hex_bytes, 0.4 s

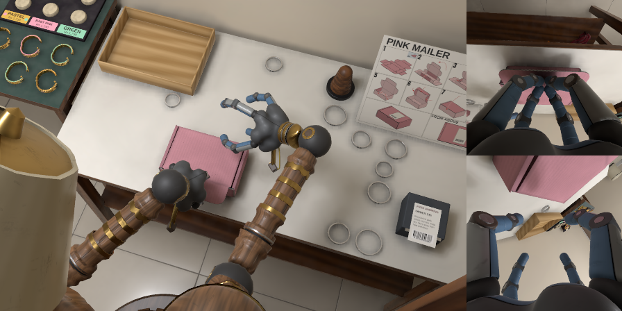R 0 1333 712, -68 53 51, -51 -84 20, 116, tips 0 -68 179, 68 0 179, 0 68 179, -67 0 179. L -134 1403 534, 10 93 36, -85 26 -45, 9, tips 0 15 179, 14 0 179, 0 -14 179, -14 0 179. Base. Camera 2301, -1 91 41, 100 1 0

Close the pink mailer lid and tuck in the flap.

96E890A985E0B665096738008008008008008008008008008008008007FC801802800800800F45800800800800800800800800800800800800800800800
